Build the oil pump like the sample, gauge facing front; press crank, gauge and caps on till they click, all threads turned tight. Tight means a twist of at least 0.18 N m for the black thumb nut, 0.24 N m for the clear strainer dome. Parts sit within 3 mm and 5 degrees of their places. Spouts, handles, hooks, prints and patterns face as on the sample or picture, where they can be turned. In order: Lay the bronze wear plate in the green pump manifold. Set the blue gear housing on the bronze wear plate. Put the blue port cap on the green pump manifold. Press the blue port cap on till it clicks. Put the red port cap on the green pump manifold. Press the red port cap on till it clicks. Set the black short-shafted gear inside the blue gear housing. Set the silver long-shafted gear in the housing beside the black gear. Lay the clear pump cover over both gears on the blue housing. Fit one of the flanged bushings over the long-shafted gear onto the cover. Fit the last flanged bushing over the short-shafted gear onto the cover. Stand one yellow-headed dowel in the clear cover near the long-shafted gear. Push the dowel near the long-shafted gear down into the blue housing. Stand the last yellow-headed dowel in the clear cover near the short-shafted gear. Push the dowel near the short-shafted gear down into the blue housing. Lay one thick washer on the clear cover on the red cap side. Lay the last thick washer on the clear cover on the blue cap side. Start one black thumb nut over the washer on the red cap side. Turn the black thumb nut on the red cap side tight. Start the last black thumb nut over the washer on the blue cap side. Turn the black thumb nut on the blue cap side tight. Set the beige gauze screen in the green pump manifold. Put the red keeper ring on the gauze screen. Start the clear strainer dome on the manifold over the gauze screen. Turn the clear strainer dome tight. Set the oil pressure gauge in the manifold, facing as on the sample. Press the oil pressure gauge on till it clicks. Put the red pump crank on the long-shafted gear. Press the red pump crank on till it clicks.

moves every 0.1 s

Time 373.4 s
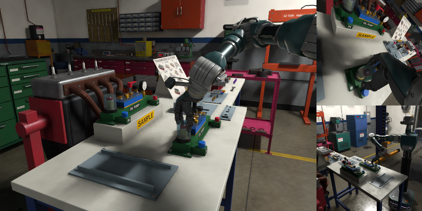C516 R524571440501600500458501591057t515511625i524582625m507583625r490540566l478539559e588496474

R500499498500444501500
R500499499500447501500
R500498500500465502500
R499498501500486502500
hold
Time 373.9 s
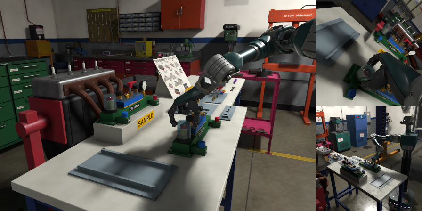C516 R524571440500600501409499540057t515511625i524582625m507583625r490540566l478539559e613502474

hold
hold
hold
R502500499
R502500499
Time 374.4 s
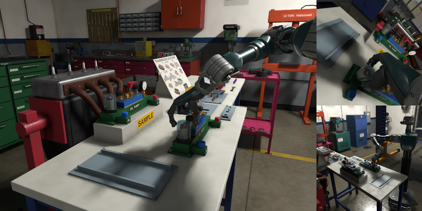C516 R523571440500600501409499541057t515511625i524582625m507583625r490540566l478539559e614502474

hold
R501500499
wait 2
Rt500505500i500495500m500495500
hold
Ri500495500m500495500
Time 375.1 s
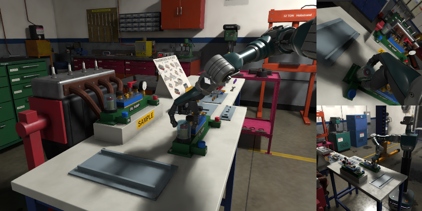C516 R524571440500600501409500541050t515514625i524579625m507579625r490540566l478539559e614502474

Rt500504500i500495500m500495500
Rt500504500i500501500m500495500
Rt500499500i500501500m500500499
Rt500506499i500496500m500497499r500500499
Rt501514498i499492499m500493498r500500497l501500497
Rt501520496i499489498m499489497
Rr500500497
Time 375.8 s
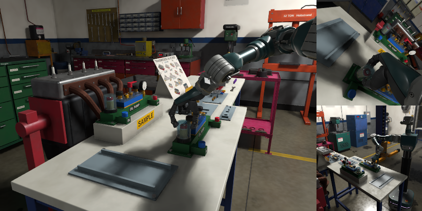C516 R524571440500600501409500541044t515518624i524577625m506577625r490540564l479539557e614502474

R501499499500504500500t501520496i499489498m499489497r500500497l501500498
R501499499500513500500l501501498
R501499499500517500500r500500497l500500498
Rr500500497l500500498
hold
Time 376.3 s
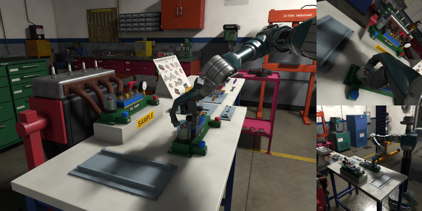C516 R524571440500600500417500556044t515518624i524576625m506576625r490540560l479540554e609501475

Rt502520496r500501497l500501498
hold
R501499499500509500500
R501499499500528500500r500501499l500501499
R501499498501534500500
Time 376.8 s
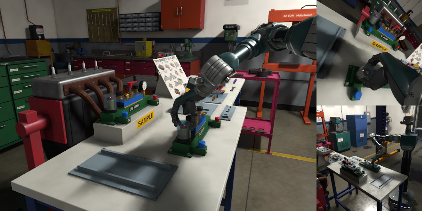C516 R524571440500600500433500574044t516518624i524577625m506576625r490541557l478541552e603500475

R501499498501521500500
Rr499501499
hold
hold
R501499499500523499500
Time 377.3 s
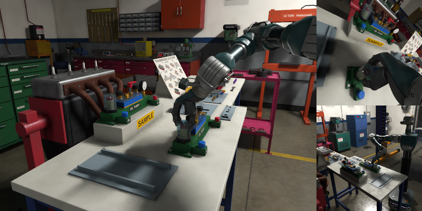C516 R524571440500600500444500583044t516518624i524577625m506576625r490542556l478541551e596498475

R501499499500545499500
R501500498501556499500
R502499498501553500500
R502499499501535500500
hold
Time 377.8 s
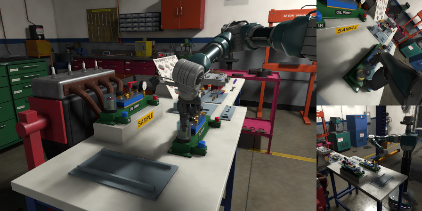C516 R523572440500600500518500598043t512518624i525576625m506576625r490542556l478541551e574498470

hold
hold
R503499499500520500500t506520496m500490498r500501500
R503499499500536500500e484501493
R503499499501529499500
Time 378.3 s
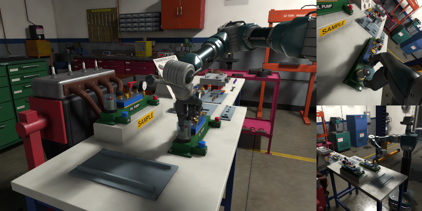C516 R523572440500600500547500588043t509518624i525575625m507576625r490543556l478541551e570498468

hold
R504499498500504500500t513520496i496491499m499489497
hold
Rt515521496
R504499499500500499500t512516498i497493499m498491498
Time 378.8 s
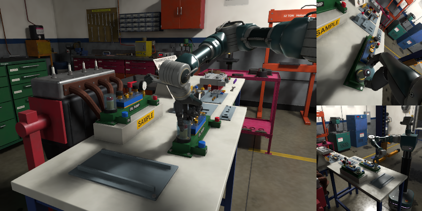C516 R523571440500600501551499586043t509518624i526575625m508576625r490543556l478541551e568498468

R504499499499493499500t504505500i499498500m499497500
R504499499499487500500t499500500i500501500m500501500
R504499499500483500500t499499500i500501500m500502500
R503500499500482500500t498499500i500502500m500503500
R501500499500484500500t498499500i500502500m500503500
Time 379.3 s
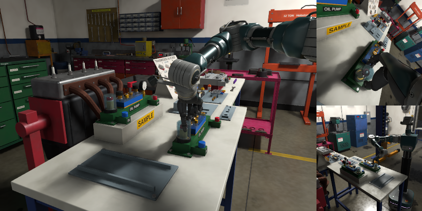C516 R525571440501600501527499596048t509515624i526577626m508579626r490543556l478541551e571498469

R500500499500488500500t500495500i499506500m500505500r500499501l500499501
Rt503495500i499506500m500505500r500500503l500499504
Rt505496500i498504500m499505500r500498506l500499503
Rt505499500m499505500r500499504l501498503
Rm499505500l501498503
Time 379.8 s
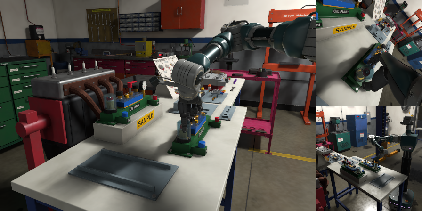C516 R524571440501600501520499598057t513510624i524583626m507581625r490541561l478540555e573498470

R501498500m499505500r500500502l501499503
R501491500t501500500m499506500
R501483500r500500502l501500502e507493503
R501475500499499501500r500500502l500500502e510490503
R501471499m501498500e510489503
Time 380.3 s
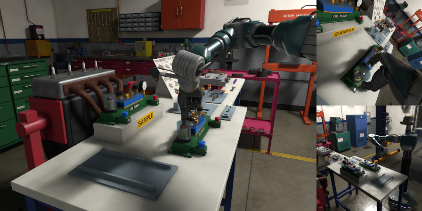C516 R524565440500600500519500598059t515511624i524583626m505587625r490541564l479539559e575495470

R501474498m501496500
R501480498r500499501
R500488499
R501493499r500499501
hold
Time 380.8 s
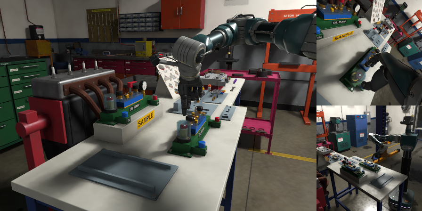C516 R524557440500600500519500598057t515511624i524583626m506583625r490540566l478539559e577492471

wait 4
R500499498
hold
hold
hold
B499499500
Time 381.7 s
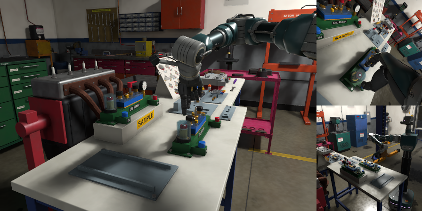C516 R524556440500600500519500598057t515511624i524583626m506583625r490540566l478539559e576492471

B498495500
B495490500
R501500500 B493484500
B490478500
B487472501
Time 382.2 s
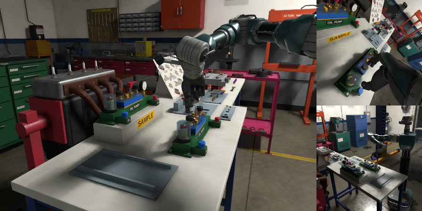C516 R528556447500600500519500598057t515511624i524583626m506583625r490540566l478539559e580492476

B485468501
B483464501
B481461500
B480457501
B478454501
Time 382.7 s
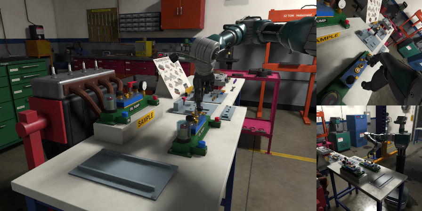C516 R541556465500600500519500598057t515511624i524583626m506583625r490540566l478539559e592492493

B477451501
B476449501
B476447501
B475446501
B474446501
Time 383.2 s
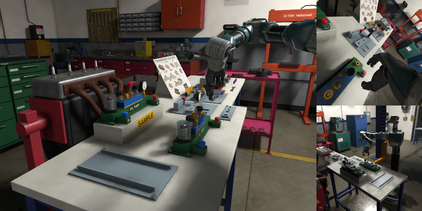C516 R557556490500600500518500598057t515511624i524583626m506583625r490540566l478539559e608492518

B474446501
B475447501
B476448501
B477451501
B478453501
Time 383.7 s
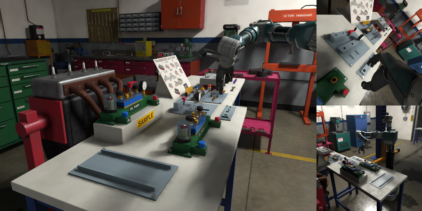C516 R574556514500600500518500598057t515511624i524583626m506583625r490540566l478539559e624492543

B479456500
B481459500
B483463501
B485468501
B487473501
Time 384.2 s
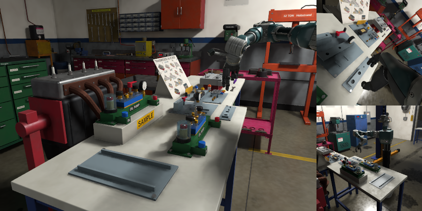C516 R585556532500600500518500598057t515511624i524583626m506583625r490540566l478539559e636492562

B489478500
B492482500
B495488500
B497493500
hold
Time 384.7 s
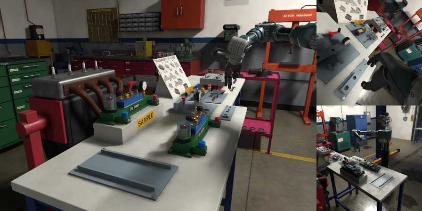C516 R590556538500600500518500598057t515511624i524583626m506583625r490540566l478539559e641492569

hold
hold
hold
hold
R497500504500496500500t500503500i500498500m500497500
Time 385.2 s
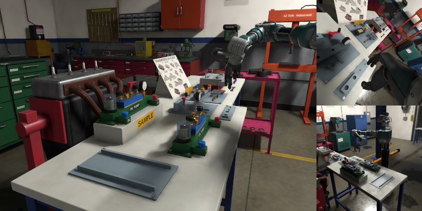C516 R589556538500600500517500599057t515511624i524583626m506583625r490540566l478539559e642492569

R493501509500491500500t500508500i500492500m500491500
R488503516500486500500t500512500i500488500m500488500
R485504520500482500500t500511500i500489500m500490500
R483504522500480501500t501507499i499496499m500497499r500500499
R483504522500480501500t500499500i500497500m500498500r500501500
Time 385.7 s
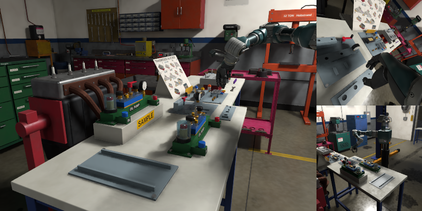C516 R582558548500600499488501599032t515524624i523570625m506571625r490540566l478539559e649494572

R483504522500480501500t500499500i500499500r500500501
R483504522501480501500t501509499i500493499m500494499r500500499l501501499
R483504522501480501500t500501500i500499500m500499500r500499500l501500500
R483504522500480500500t500505499i500498499m500497499r500500499
R483504522500480500500t499497501i500503501m500502501r500500501l500500501
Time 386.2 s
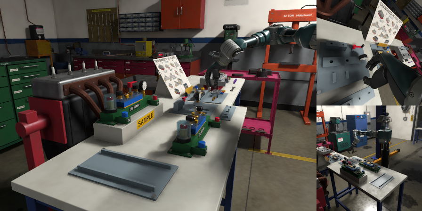C516 R574561559501600500457500590027t515526624i524567625m506568625r490540566l479539559e657496573

R483503522500480501500i500502500
R483504522500480501500
R483504522500480501500
R483504522500480501500
R483504521500480501500
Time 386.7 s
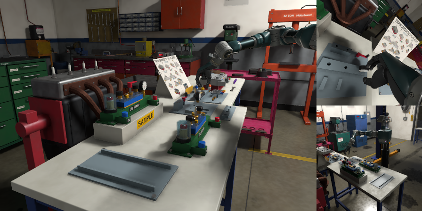C516 R563563573500600500425500566030t515524625i524569625m506569626r490540566l479539560e661497574

R485505520500480501500
R487507517500481501500
R491508511500485501500
R496509505500489500500e497498499
R499507501500493500500
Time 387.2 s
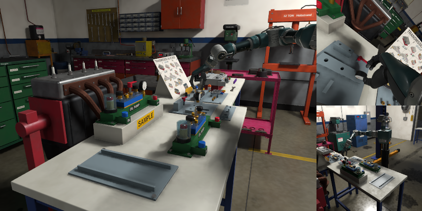C516 R558568580500600500410500544030t515524625i524569625m506569626r490540566l479539560e660498574

R500503499
R501501498500499500500
hold
hold
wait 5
R502505498
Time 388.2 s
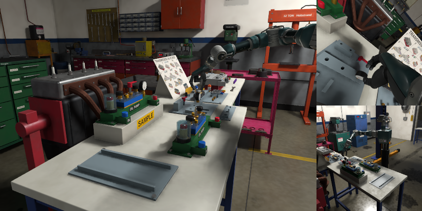C516 R558568579500600500409500542030t515524625i524569625m506569626r490540566l479539560e660497574

R503512498
R503518498
R502519498
R502516498500500501500
R502512499
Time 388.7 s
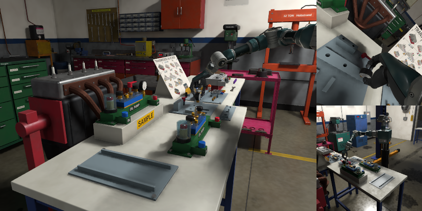C516 R558577579500600500409500542030t515524625i524569625m506569626r490540566l479539560e659499574

R501507499
hold
hold
R501500499
hold
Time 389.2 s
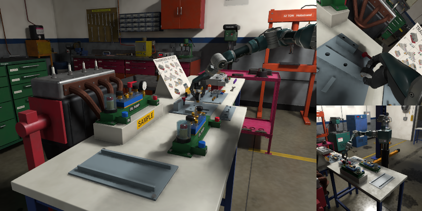C516 R558579579500600500409500542030t515524625i524569625m506569626r490540566l479539560e658499574

hold
hold
Rt500507500i500496501m500494500
hold
Rt500506500i500495500m500494500
Rt500506500i500493500m500494500
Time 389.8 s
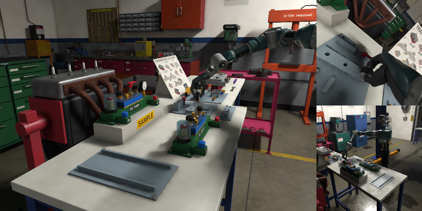C516 R558579579500600500409500542019t515530625i524564626m506563626r490540566l479539560e658499574

Rt500505500i500493500m500494500
Rt500500499i500496499m500499499
R501499498t501508497i499497498m500496498r500500499l500500499
Rt502516495i499495498m499494497r500500497l500500497
Rt502521493i499493497m499492496l501500497
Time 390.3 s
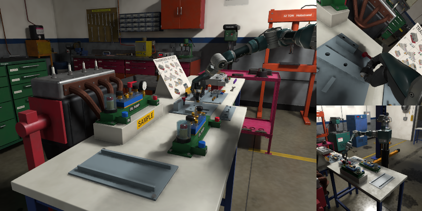C516 R558579579500600500409500542015t515532624i524562626m506561626r490540564l479539558e658499574

Rt502519494i499492497r500500497
R501495499i498491497m500491496r500500497l501501497
R501487499
R500478495r500500497
R500470489t501518494r500500497l500500498
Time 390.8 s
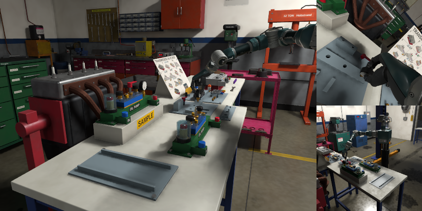C516 R558573578500600500409500542015t515532624i523562625m506561625r490540560l479540554e660499574

R499470475
R498479458r500501497l500500498
R496489445500499499500
R495494440e480493497
R495495440500499500500r500501499l500501499e477491496
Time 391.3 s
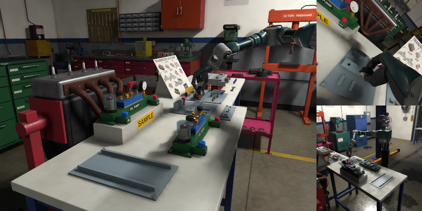C516 R556565554500600500409500541015t515532624i523562625m506561625r490541557l479540552e656497573

R496495441
R497496441
R496495441r499501499l500501499
R495495440
R495495440500499499500e459492484
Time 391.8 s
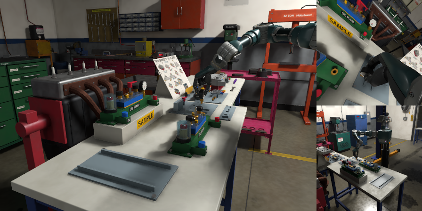C516 R554563524500600500409500541015t515532624i523562625m506561625r490542556l478542551e639494569

R496496443e459492481
R497496448e463494481
R498500459e470498482
R499505473
R500508486
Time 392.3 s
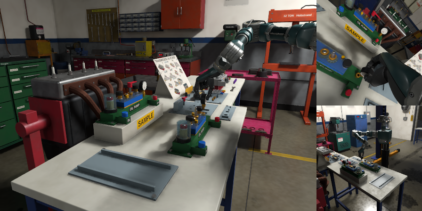C516 R552563503500600500408500540015t515532624i523562625m506561625r490542556l478542551e621491559

R501506494
R501504498
hold
hold
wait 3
R500501499499500501500
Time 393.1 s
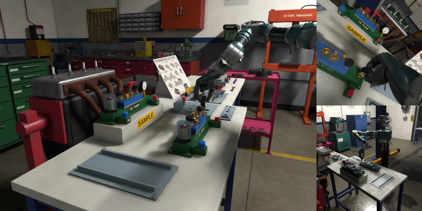C516 R552565503500600500408501540015t515532624i523562625m506561625r490542556l478542551e620492558

R499503499498500502500
R500505500
R501505500
R501507499
R500508498
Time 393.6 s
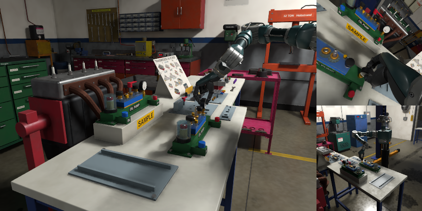C516 R552568503499600498408500540015t515532624i523562625m506561625r490542556l478542551e620494559

R500507498
R501504499
hold
hold
hold
Rt501509498i500496499m500496499
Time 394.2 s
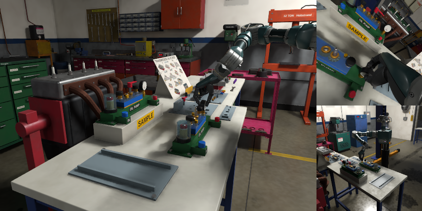C516 R552570503499600498408500540015t515532624i523562625m506561625r490542556l478542551e620495559

Rt501500500i500499500m500499500
Rt500499500i500501500m500501500
Rt500499500i500502500m500502500
R501498498t500499500i500502500m500502500
R501497499t500498500i500503500m500503500
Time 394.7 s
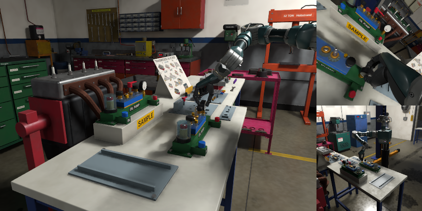C516 R552570503499600498408500540019t515530625i524564626m507564626r490542556l478542551e620495559

R500493499t500497500
R501489499
R501486498m500501500r500498503l500499501
R501485499r500498506l501498505
R501487498502500501500l500498504
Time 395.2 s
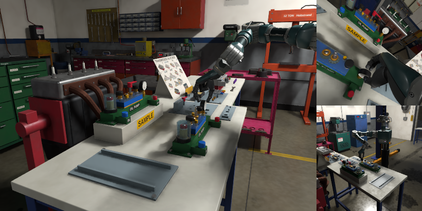C516 R552565503499600498408500540024t515527625i524566626m507566626r490541557l478541551e621493559

R502491498503500502500l501499506
R502495497503500502500r500500502
Rr500500502l501499504
Rr500500502l500500502
Rr500500502l500500501
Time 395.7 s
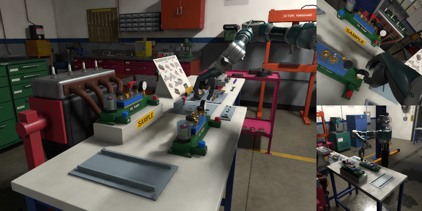C516 R552562502497600501409496540024t515527625i524566626m507566626r490540565l478539559e620492559

Rr500500502
hold
Rt500504500i500496500m500496500
Rt500506500i500494500m500494500
Ri500494500m500494500
Rt500505500i500494500m500494500
Rt500505500i500494500m500494500
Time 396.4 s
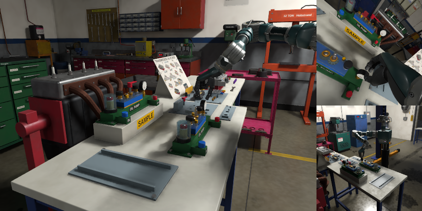C516 R552562502497600501409496540012t515533625i524560626m507560626r490540566l478539559e620492559

Rt500505500i500494500m500494500
Rt500505499i500493499m500494499
Rt500505499i500494499m500495499
Rt500505500
R501503499
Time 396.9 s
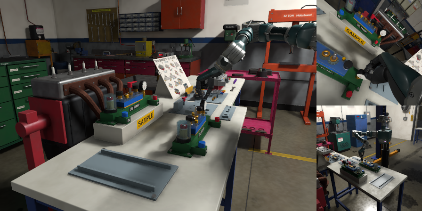C516 R552562502497600501409496540000t515540624i524551625m507552625r490540566l478539559e620492559

R501506499t500501500i499500500
R501508499t500505498i499497499m499496499
R501509499t501509496i499495498m499495498r500500497l501500497
R501510499t501512496i499494498m499494498
R501511499r500500497
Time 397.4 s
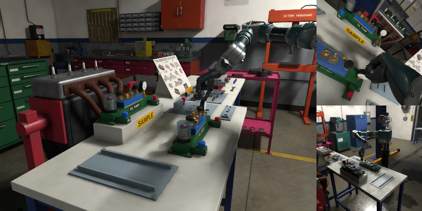C516 R552563502496600501409496540000t515541624i524549625m506549624r490540563l479539557e620493558

Rr500500497l501500498
Rt501507497i499497499m500497499l500500498
R502507500
R502503500t501507498r500501498l500501498
R502500500
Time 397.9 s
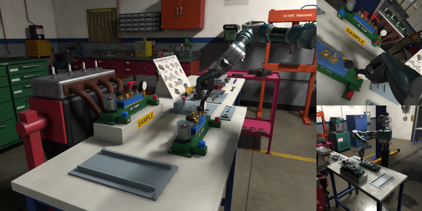C516 R552563502496600501409496540000t515541624i524549625m506549624r490540561l479539555e620493558

R502498499t501509497
Rt501510496m500496498r500501499l500501499
Rt501509497m500496498r500501498l500501498
Rt501510497i499496498
Rr500501498
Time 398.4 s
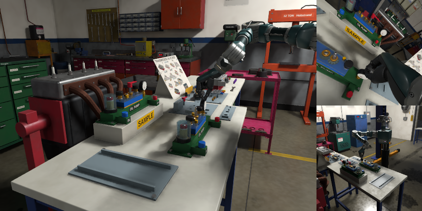C516 R552563502497600501409496540000t515542624i524549625m507549625r490541557l478541552e620492559

R501499499
Rt501504498i499501500m500501499r500500501l500500501
R501498499t500493500i500509501m500510500r500497503l501499504
Rt500486501i500517502m500515501r500499506l501498507
Rt500485501i501514501m500515501r500499505
Ri500509499r500500504l500499504
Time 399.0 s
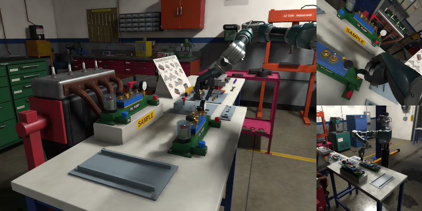C516 R552563502497600501409496540018t515531625i524564626m507563625r490540562l479540558e620492559

Ri500503499
R500504499r500500502
R500508499500500499500r500500502
R500511499
R501512499499500499500
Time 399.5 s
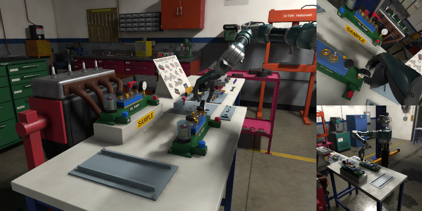C516 R552565503498600501409497540025t515527625i524567625m507567625r490540566l479539559e620494558

R501511499499500499500
R501509500500500499500
R500506499500500499500e498499499
R500503499
hold
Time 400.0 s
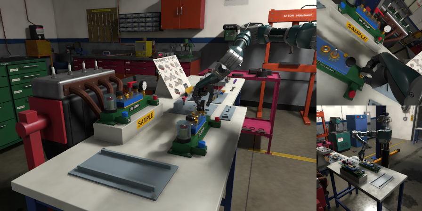C516 R551570503499600500409499540025t515527625i524567625m507567625r490540566l479539559e619494558

hold
hold
Rt500504500i500497500m500497500
Rt500506500i500495500m500495500
Ri500495500m500495500
R501500499t500505500i500494500m500495500
